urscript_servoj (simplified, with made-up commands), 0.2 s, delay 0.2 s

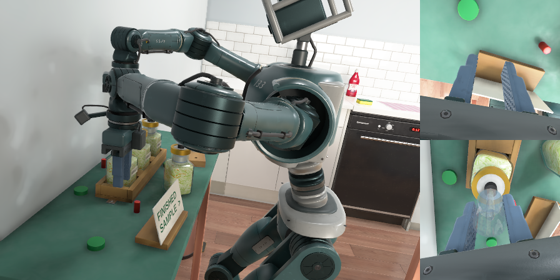R joints 112 0 -101 69 -66 89 -45, 474 61 224, 0 0 -100, -93 -37 0, 31. L joints 114 64 -110 118 -80 86 -128, 393 273 151, 0 0 -100, 0 -100 0, 30. Torso joints 362. Base. Camera 145 936 485, 9 -95 -31, -98 -13 11
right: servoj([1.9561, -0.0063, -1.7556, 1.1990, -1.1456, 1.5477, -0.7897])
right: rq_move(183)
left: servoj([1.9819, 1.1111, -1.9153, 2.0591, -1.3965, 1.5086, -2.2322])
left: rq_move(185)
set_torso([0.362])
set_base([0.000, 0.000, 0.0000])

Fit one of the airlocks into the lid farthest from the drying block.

right: servoj([1.9202, -0.0059, -1.7762, 1.2270, -1.1718, 1.5061, -0.7711])
right: rq_move(206)
left: servoj([1.9815, 1.1105, -1.9155, 2.0578, -1.3965, 1.5084, -2.2330])
set_base([0.000, 0.000, -0.0001])
